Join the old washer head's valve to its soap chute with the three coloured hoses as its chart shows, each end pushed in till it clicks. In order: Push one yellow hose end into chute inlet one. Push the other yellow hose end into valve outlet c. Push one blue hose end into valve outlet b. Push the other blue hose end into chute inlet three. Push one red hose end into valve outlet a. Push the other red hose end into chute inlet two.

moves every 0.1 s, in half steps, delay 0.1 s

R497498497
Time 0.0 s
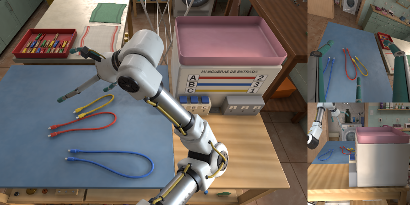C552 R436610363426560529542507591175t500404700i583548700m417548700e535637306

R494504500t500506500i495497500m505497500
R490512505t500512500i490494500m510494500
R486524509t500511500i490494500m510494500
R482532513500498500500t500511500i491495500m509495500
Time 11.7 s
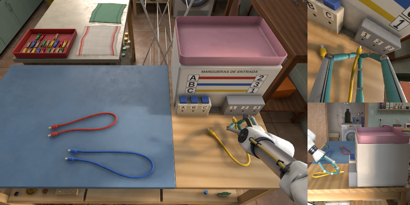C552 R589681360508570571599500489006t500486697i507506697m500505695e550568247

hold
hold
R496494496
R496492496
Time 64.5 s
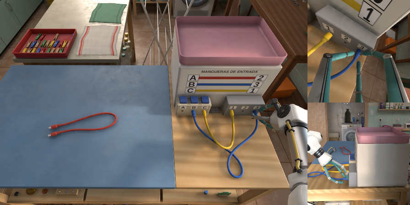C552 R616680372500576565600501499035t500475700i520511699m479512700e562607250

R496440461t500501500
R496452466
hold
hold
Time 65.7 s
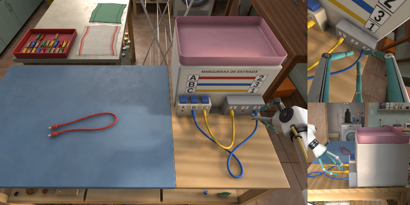C552 R608668364500576565600500500040t500473700i522513699m477513700e561596238

R370474474500476500500
R366476478501472501500
R365478480501472501500
R364482484501470501500
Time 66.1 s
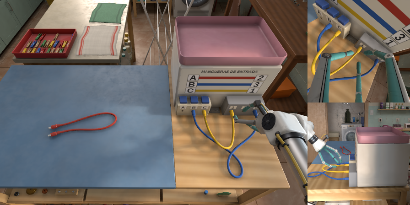C552 R582664360490575565599500516040t500473700i522513699m477513700e558587227

R362484488501468501500
R363488491501466501500
R363492494501464501500
R363496497501464501500
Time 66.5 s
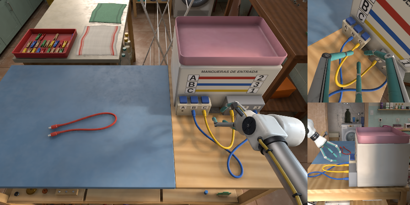C552 R559662358478575563594499534040t500473700i522513699m477513700e557586224

R361496498500462503500
R363498500500462503500
R363496500501462501500
R363498500501460501500
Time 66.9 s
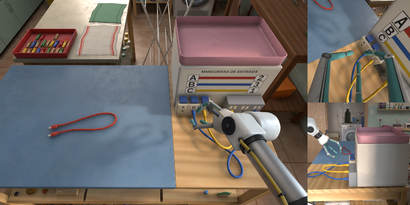C552 R538662358465574557586500552040t500473700i522513699m477513700e557587225

R364496501501460501500
R361498504501460501500
R362498507501460501500
R362498507501460501500
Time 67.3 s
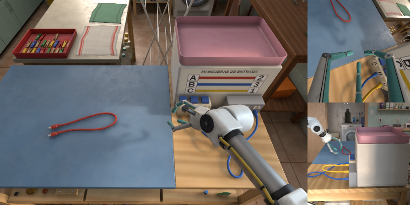C552 R514662358453574548572500570040t500473700i522513699m477513700e560592231

R362498510501458501500
R362498513501458501500
R362498515501458501500
R362498515500460503500
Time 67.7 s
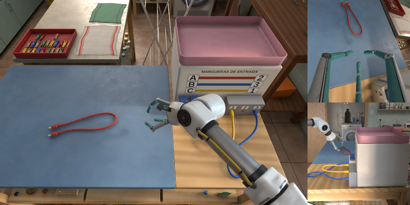C552 R487662359441573534550500587040t500473700i522513699m477513700e562605249

R362496518500460503500
R362496518500462503500
R361496520501462501500
R361498520501462501500e447586632
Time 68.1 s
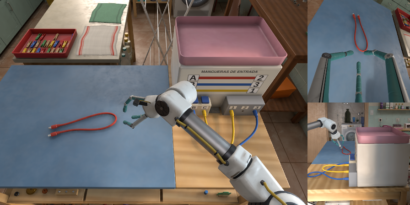C552 R466662361435573521531501595040t500473700i522513699m477513700e560618264

R361498520501462501500
R361498520501464501500
R359498518501464501500
R359498518501466501500
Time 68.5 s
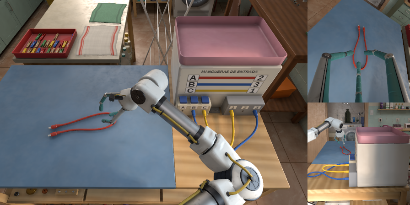C552 R439662364431572505507500600040t500473700i522513699m477513700e546634293

R359500518501468501500
R359504518501470501500
R359510515500470500500e392522597
R360518514500472500500
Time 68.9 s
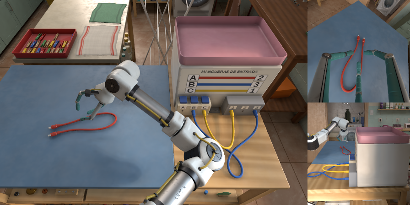C552 R416663367431571491488500599040t500473700i522513699m477513700e527641312

R366526514501474501500
R376534509501478501500
R390540506501482501500
R408544504501486501500
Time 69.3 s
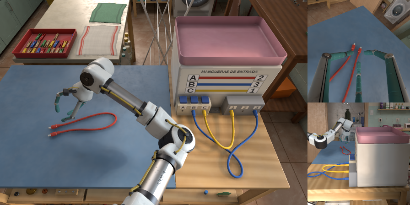C552 R396668368432571482475500597040t500473700i522513699m477513700e513643322

R425540504
R452528499500496500500
R474512498
hold
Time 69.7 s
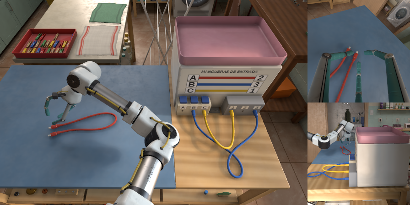C552 R385674369433571478469500595040t500473700i522513699m477513700e500647326

hold
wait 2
R500500497
hold
R501500499
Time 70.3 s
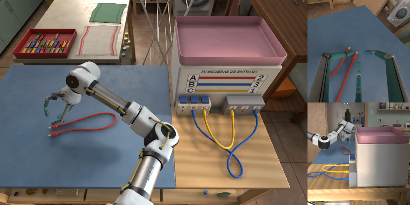C552 R385674369433571478470500595040t500473700i522513699m477513700e501647326

hold
R499498499
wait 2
R492516500501498501500
R486532503
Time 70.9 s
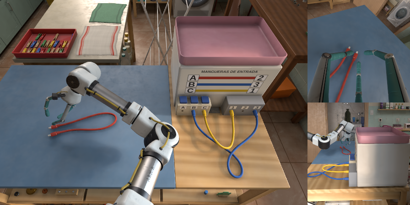C552 R385675369433571478470500595040t500473700i522513699m477513700e501647326

R483546503500496500500
R487546505
R492538500
R496532499
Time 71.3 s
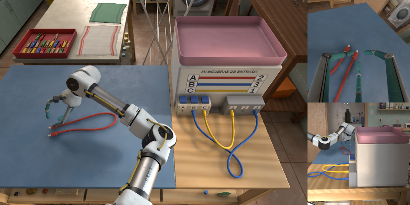C552 R383682370433571477468500595040t500473700i522513699m477513700e498650326

R497526497
R499524499t500503500i498499500m502499500
R498524496t500505499i496497499m504497499
R500526494t500512497i487492496m510493497e504506496
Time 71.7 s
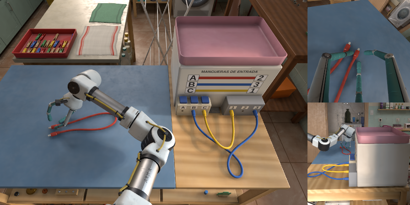C552 R382686370433571477468500595036t500474700i522513699m481512699e498652325

R498522493t500521493i475485491m519486492
R498514493t500524491i472484488m522484490
R498506493500500500500t500493503i509505504m485505506
R500508494t500490504i511506505m478506508
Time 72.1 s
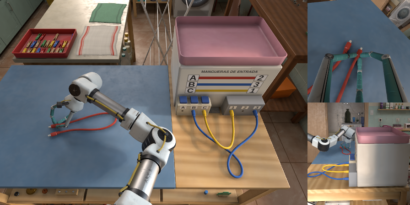C552 R382689370433570477468500595008t500487696i509506695m498506693e498652325

Rt500497501i502501502m491499504
Rt500508498i490494497m499495501
Rt500510497i487492496m503493499
Rt500508498i491494497m503493499
